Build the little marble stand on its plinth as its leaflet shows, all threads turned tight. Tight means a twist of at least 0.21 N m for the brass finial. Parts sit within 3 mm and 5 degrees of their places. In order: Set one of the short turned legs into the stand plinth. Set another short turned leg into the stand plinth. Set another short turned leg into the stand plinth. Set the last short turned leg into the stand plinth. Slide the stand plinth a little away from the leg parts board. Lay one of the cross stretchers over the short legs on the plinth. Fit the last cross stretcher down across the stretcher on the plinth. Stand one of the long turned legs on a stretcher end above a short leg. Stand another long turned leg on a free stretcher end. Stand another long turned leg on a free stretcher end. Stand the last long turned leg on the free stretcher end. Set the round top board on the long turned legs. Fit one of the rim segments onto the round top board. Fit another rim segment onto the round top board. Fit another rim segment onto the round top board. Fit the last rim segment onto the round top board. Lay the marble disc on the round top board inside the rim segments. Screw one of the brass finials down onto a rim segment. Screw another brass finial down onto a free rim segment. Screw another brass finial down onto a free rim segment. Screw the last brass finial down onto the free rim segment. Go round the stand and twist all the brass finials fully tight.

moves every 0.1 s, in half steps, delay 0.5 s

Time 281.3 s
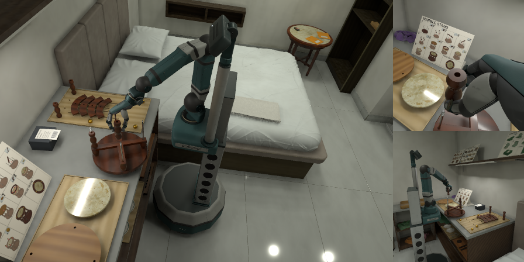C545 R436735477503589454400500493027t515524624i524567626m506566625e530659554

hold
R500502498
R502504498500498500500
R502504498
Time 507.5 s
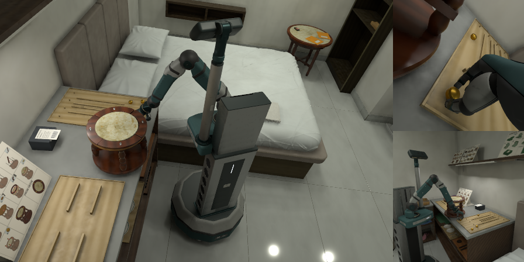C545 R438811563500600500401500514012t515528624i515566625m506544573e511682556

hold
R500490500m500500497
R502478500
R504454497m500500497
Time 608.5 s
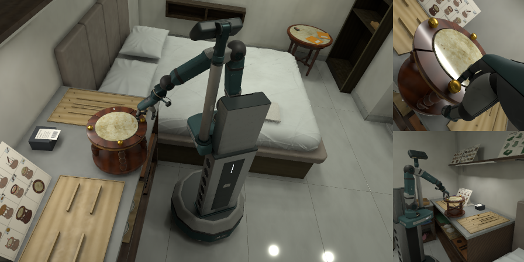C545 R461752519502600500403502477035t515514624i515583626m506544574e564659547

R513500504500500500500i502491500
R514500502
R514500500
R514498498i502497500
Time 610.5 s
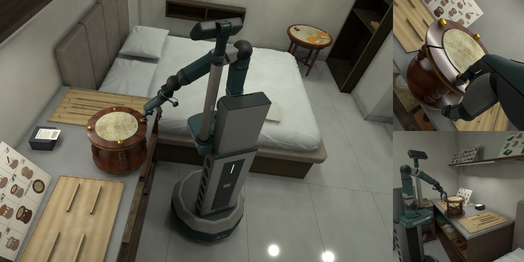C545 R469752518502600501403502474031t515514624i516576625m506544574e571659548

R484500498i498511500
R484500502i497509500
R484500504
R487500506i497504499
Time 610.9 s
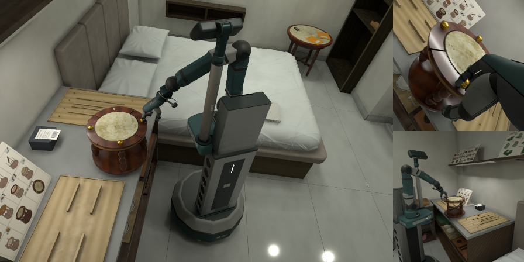C545 R468752515502600501404502473031t515514624i516576625m506544574e569659548

R487500508i498500499
R489500510500504500500i499496499
R491500511i500495500
R492500513500504500500i500494500
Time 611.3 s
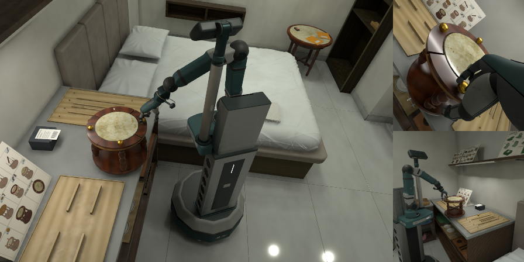C545 R465752514502600501404502473036t515514624i515586626m506544574e566659547

R494500515i500493500
R496500515500504500500i500493500
R500500516i500492500
R502500516500504500500i500491500
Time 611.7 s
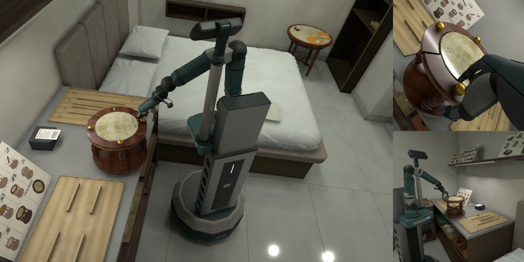C545 R463752516502600501403502474036t515514624i514586625m506544574e565659547

R504500516i500491500
R506500515500504500500i501490500
R508500515i501489500
R512500513
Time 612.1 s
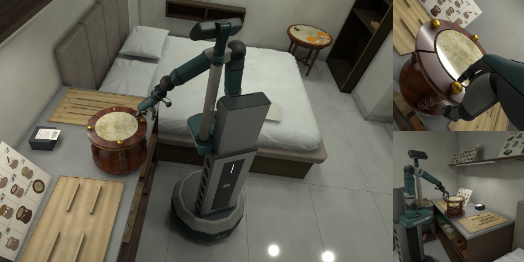C545 R461752518502600501403502476035t515514624i514584625m506544574e564659547

R513500508i502490500
R513500506500502500500i502491500
R513500504
R514500502
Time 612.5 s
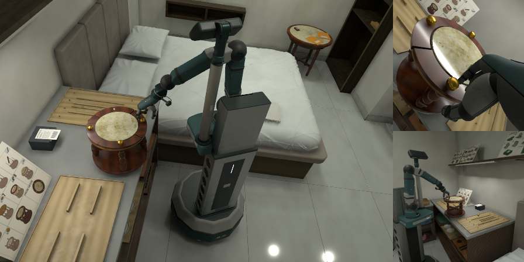C545 R462752521502600500402502479034t515514624i514582625m506544574e565659547

R514500500
R514500496500498500500i501499499
R512500496i500504500
R512500496500498500500i499507500
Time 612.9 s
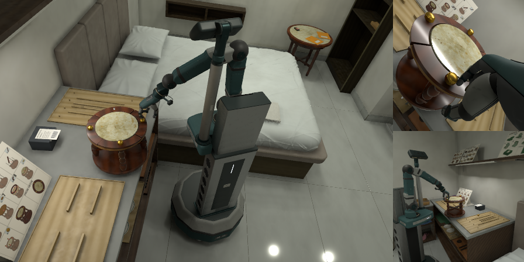C545 R464752522502600500402502480031t515514624i515576626m506544574e567659548

R511500494500498500500
R509500491500496500500i499505500
R507500489i500504500
R506500487500496500500i500504500
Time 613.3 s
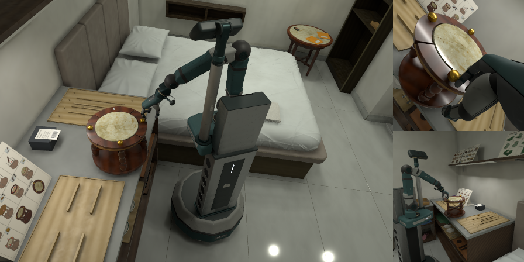C545 R467752522502600500402502479030t515514624i516574625m506544574e570659548

R504500485500496500500i501505500
R502498484500496500500
R500500486i501506500
R496502486500496500500
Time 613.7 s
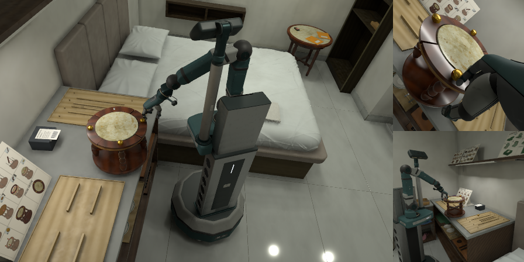C545 R469752521502600500403502477031t515514624i515577625m506544574e571659549

R494502487
R492500485i500507501
R490500487500498500500i499509501
R486500490i499510501
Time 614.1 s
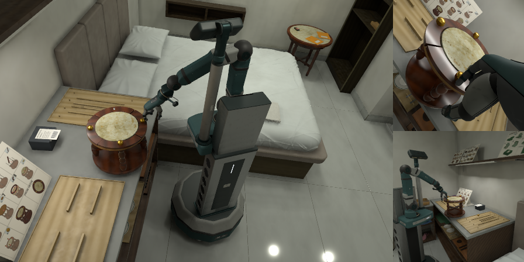C545 R469752519502600500403502475031t515514624i516577625m506544574e572659549

R487500492i499512500
R500500500i498513500
R502500502500500500500i498514500
Ri498513500
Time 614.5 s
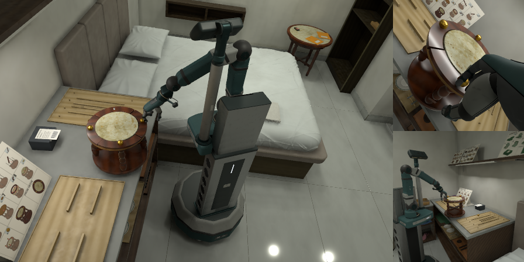C545 R469752516502600501404502473030t515514624i516575625m506544574e570659548

Ri498510500
hold
Ri497508499
R496500503
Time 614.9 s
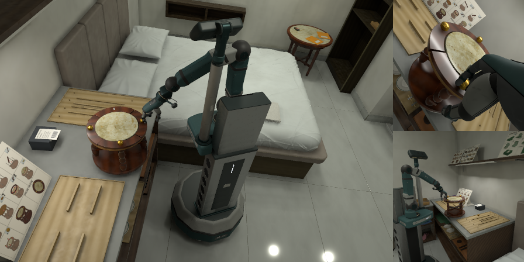C545 R469752515502600501404502472033t515514624i516581626m506544574e570659548

R496500499
R498500498i497507500
R494500499i498506500
R490500501i498502500
R486500504i499501500
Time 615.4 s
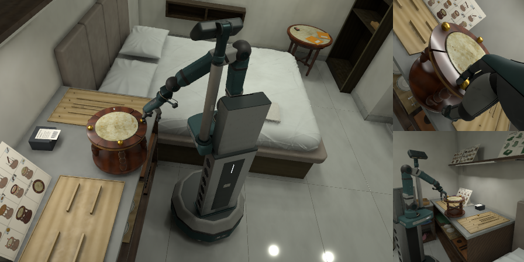C545 R469752515502600501404502472033t515514624i515581625m506544574e570659548

R484500504i499501500
R485500506i499502500
R483500506i499503499
R483502506500504500500
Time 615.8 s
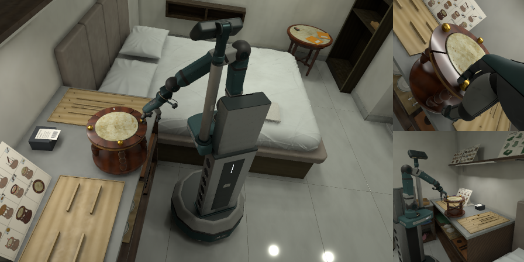C545 R468752514502600500404502472035t515514624i514584626m506544574e569659548

R483500508
R485500512i497507500
R486500514500504500500
R490502515
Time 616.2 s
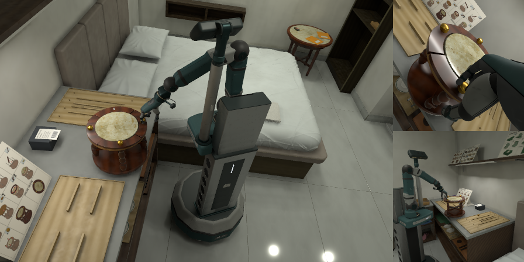C545 R466752514502600501404502472032t515514624i516578626m506544574e567659547

R492502517500504500500i499498500
R494500515500504500500i500496500
R496500515500504500500i500495500
R500500514500504500500i501494500
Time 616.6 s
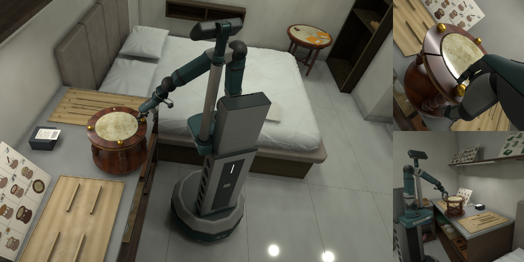C545 R463752515502600501404502474035t515514624i514585625m506544574e565659547

R502500514i501494500
R504500514500504500500i501493500
R506500513i501492500
R510500513i501491500
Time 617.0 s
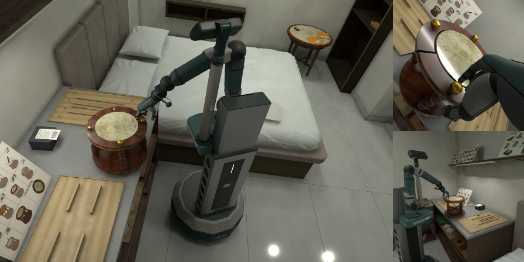C545 R461752518502600500403502476035t515514624i513584625m506544574e564659547

R512500511500502500500
R513498508i502490500
R513498504
R512500502i502492500
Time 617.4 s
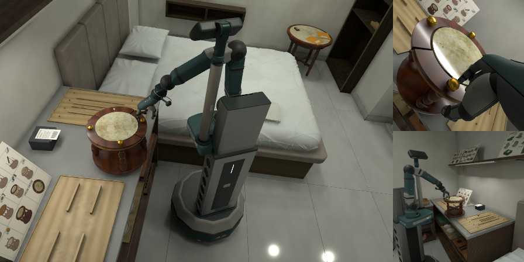C545 R461752520502600500402502479034t515514624i514583625m506544574e565659547

R514500500
R514498498i501499500
R512500498500498500500i500502500
R511500494i500503500
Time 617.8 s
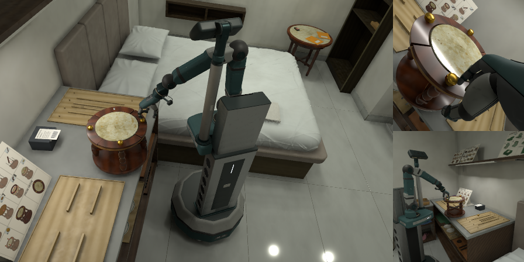C545 R463752522502600500402502480033t515514624i514580625m506544574e567659548

R511500492500498500500
R511500490500496500500i500503500
R509500489i500503500
R506498487500496500500i501504500
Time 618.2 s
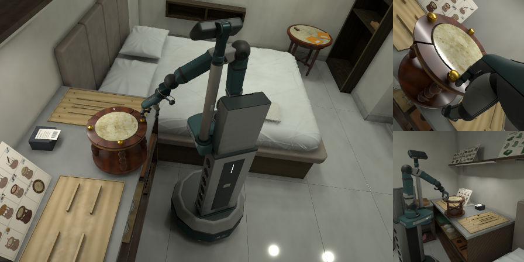C545 R466752522502600500402502479030t515514624i515575625m506544574e570659548

R506498483500496500500
R504500481500496500500
R500500484500496500500i501505501
R498500484500496500500
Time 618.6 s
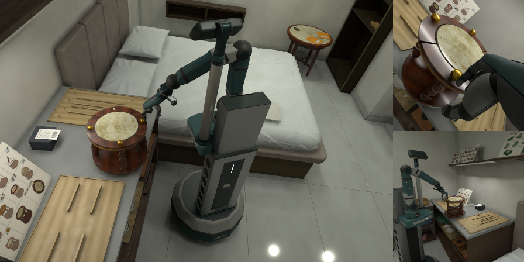C545 R468752522502600500402502478031t515514624i514577625m506544574e571659548

R496500484i500506500
R492500487500498500500i500507500
R490500487500498500500i499508500
R488498487i499510500
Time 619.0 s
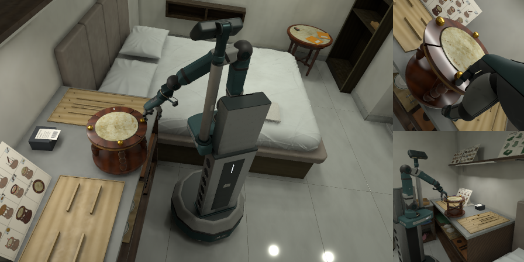C545 R469752519502600500403502476031t515514624i516576625m506544574e571659549

R487500492i498511500
R485500494i498512500
R486500498500500502500i498511500
R484498502i497510500
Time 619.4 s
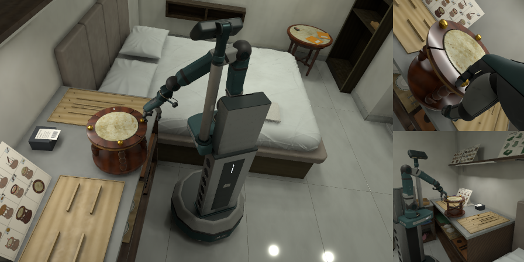C545 R468752516502600500404502474030t515514624i517575625m506544574e570659548

R482498504
R485500506500502500500i497504500
R489502508i498499500
R489500510500504500500i499497500
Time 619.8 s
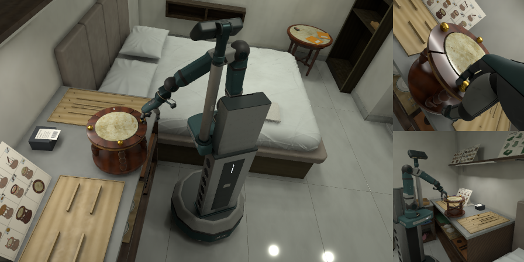C545 R466752514502600500404502473032t515514624i517578625m506544574e568659548

R489500510i500495500
R491500511500504500500i501494500
R496500513i501493500
R498500512500504500500i501493500
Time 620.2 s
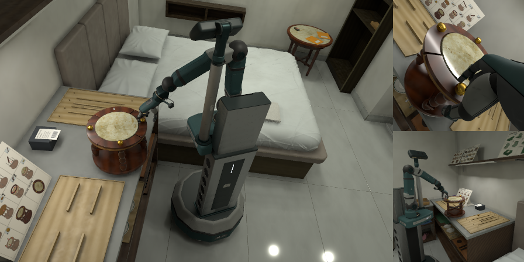C545 R463752515502600501404502473037t515514624i513588625m506544574e565659547

R496500513i501492500
R496500513500502500500i501492500
R496500513500502500500i501492500
R496500513500504500500
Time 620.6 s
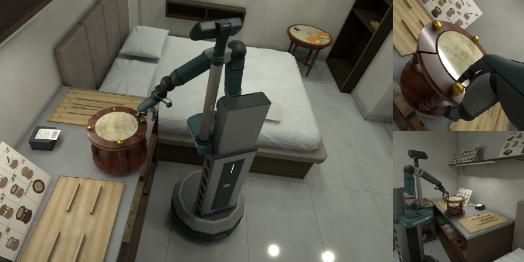C545 R461752517502600500403502476035t515514624i514585625m506544574e564659547

R497500510i500493500
hold
hold
hold
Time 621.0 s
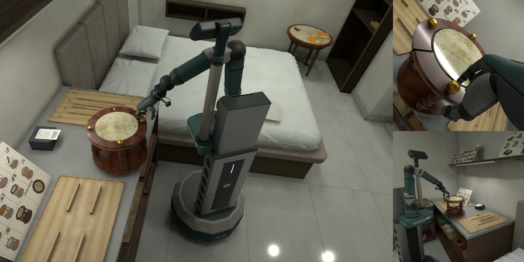C545 R460752519502600500403502477033t515514624i515581626m506544574e564659547

R498490502i500498499
R492478503500502500500t500504500i500497499
R487458510500504500500i500495499
R481448521498508500500t501508499i501492499m501500498
R460462546494520501500t500502500i500501500m500500501
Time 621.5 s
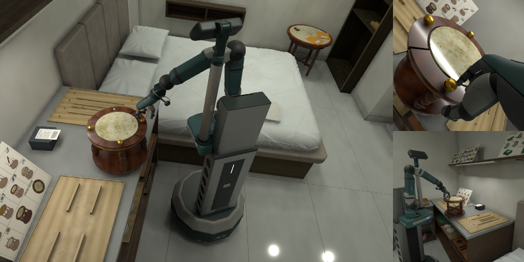C545 R460752520502600500402502479031t515514624i515577626m506544574e563659547

R437486571492530501500i500503501m500500501
R421508583490534499500
R417516586490534501500
R416528580492530503500
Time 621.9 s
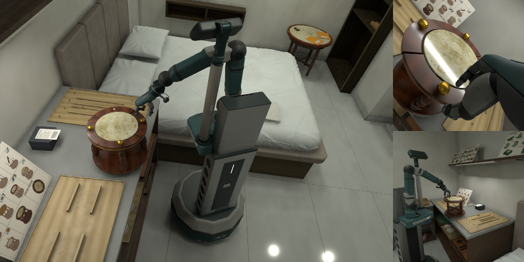C545 R456743523501600499401501483022t516520624i516570624m506544573e565659547

R413540572492526503500
R410552563494522503500
R411560555494518503500
R411566546496514503500
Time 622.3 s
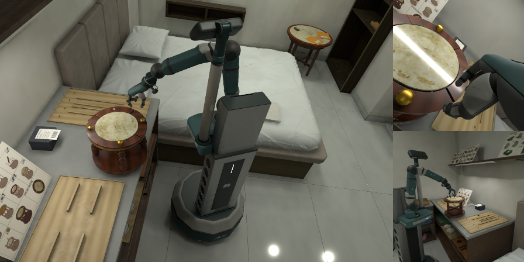C545 R440745538500600492400501507025t515519624i515575626m506544574e554660547

R412570538497510505500
R412572536497510505500
R414572534496510503500
R414574534496510503500
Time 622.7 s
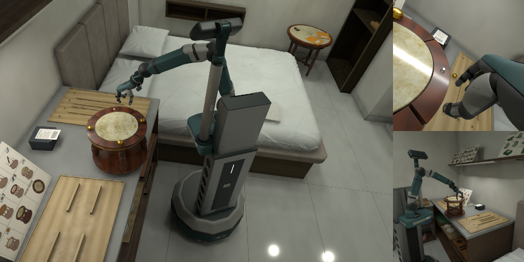C545 R424754549499599488402501520025t515519624i515575626m506544574e535666549

R412574534497510505500
R412574534497508505500
R414572534497508505500
R414572534497508505500
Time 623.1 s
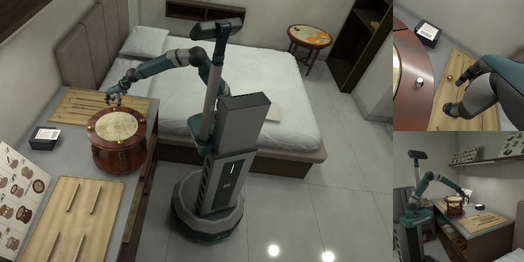C545 R406768556497599485404501528025t515519624i515575626m506544574e515678552

R415570532497508505500
R425564528496508503500
R439554524498506502500
R456538516499504504500
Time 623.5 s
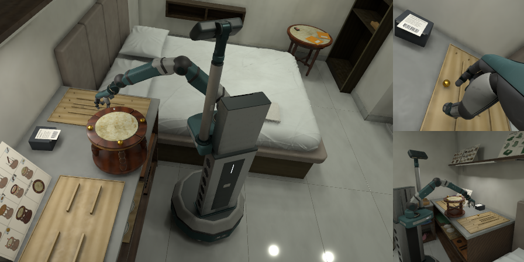C545 R388783562495598483406501534025t515519624i515575626m506544574e499696556

R473524510
R486510504
hold
hold
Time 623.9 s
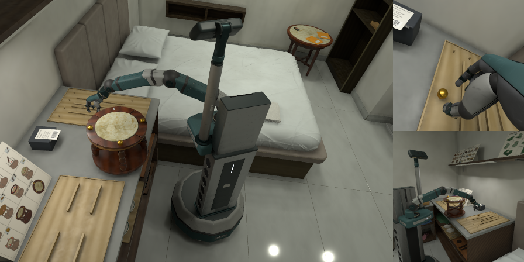C545 R372796568494598481408501538025t515519624i515575626m506544574e488720559

hold
R500506500
R500516498
R499530492
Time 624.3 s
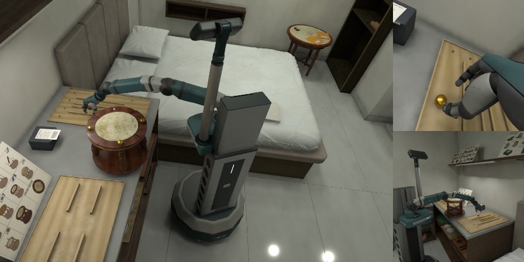C545 R368799569492598481408500539025t515519624i515575626m506544574e486729559

R497538490500498500500
R497542492
R497538494
R499530496
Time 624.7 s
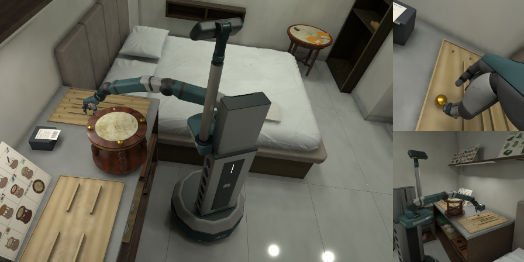C545 R368801569492598481408500539025t515519624i515575626m506544574e486730559

R500520498
R500510500
hold
hold
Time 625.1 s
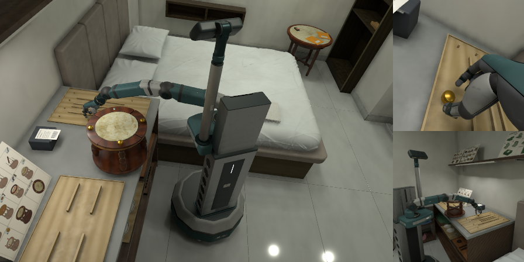C545 R367808567492598481408500539025t515519624i515575626m506544574e485736559

hold
Rt500505500i500495500
hold
Ri500494500
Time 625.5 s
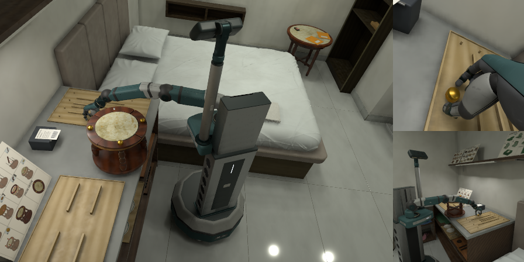C545 R367811567492598481408500538025t515519624i515575626m506544574e485738559

Rt500504500i500494500
Ri500494500
Rt500503500i500494500
Rt500503500i500494500
Rt500499500i500498499
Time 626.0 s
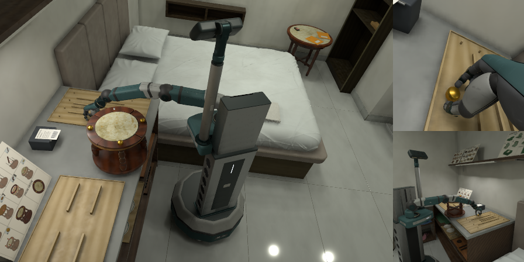C545 R367811567492598481408500538019t516523624i516571626m506544574e485738559

Rt500504499i500494498m500500499
Rt500510498i501490497m500500497
Rt501514496i502488496
Rm500500497
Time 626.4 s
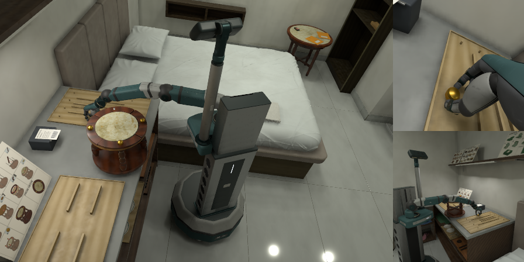C545 R367811567492598481408500538014t516525624i515565626m506544574e485738559

Rt501514497i502488497m500500497
R500498500m500500497
Rm500500497
Rt501512497i502487496m500500497
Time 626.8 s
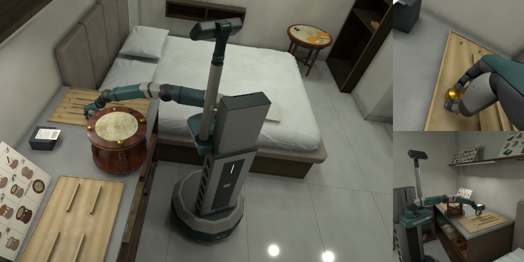C545 R367811567492598481408500538013t515526624i515563625m506544572e485738559

hold
R500494500m500500497
R500486500
R502470500i501487496m500500497
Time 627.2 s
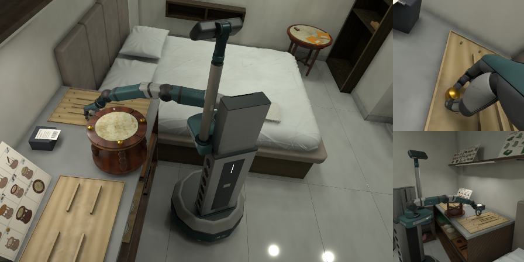C545 R367811567492598481408500538012t516527624i516564626m506544569e485738559

R504450497
R515430492
R532418482500498500500t501513497m500501499
R547414471500496500500
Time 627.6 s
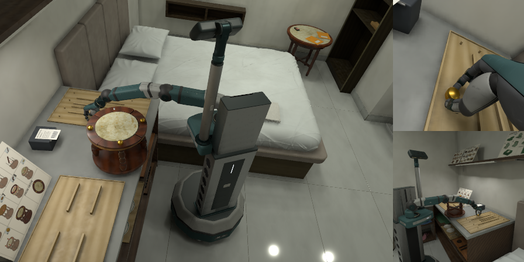C545 R367810567492598481408500538012t516527624i516564626m506544565e485738559

R556416466500496498500
R562420463500496498500
R563420461500494498500
R563420461500494498500
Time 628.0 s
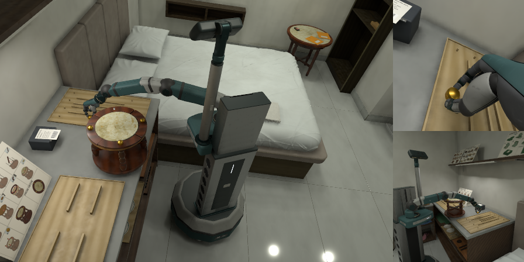C545 R370797565492598481408500538012t516527624i516564625m506544563e487722558

R563420461500494498500
R561420461500494498500
R561420459500494498500
R561420459500494498500
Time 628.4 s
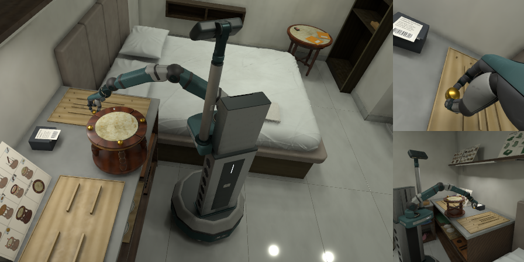C545 R383781558492598480406499535013t516527624i515563625m506545563e497698554

R563420459500494498500
R561420461500494498500
R561420459500494498500
R554432464500494498500
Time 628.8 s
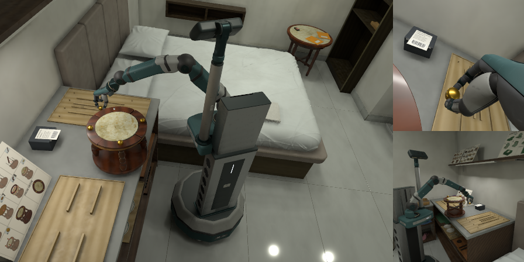C545 R396764550493598480405499531013t516527624i515563625m506545563e510682551

R546452468500494498500
R531478478
R516502488
R505512495
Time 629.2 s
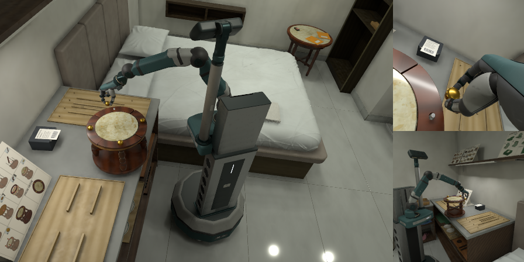C545 R410746542494598480404499527013t516527624i515563625m506545563e525671548

hold
hold
hold
R500500500
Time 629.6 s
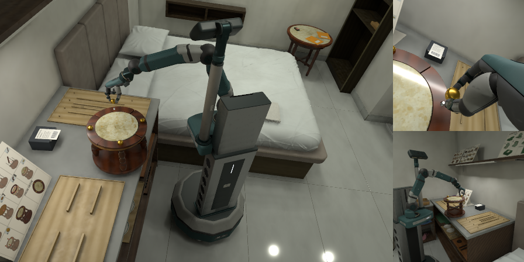C545 R416742538495598480403500525013t516527624i515563625m506545563e532667547

R500504500
R500508500
R498510500
R498512498
R500512500
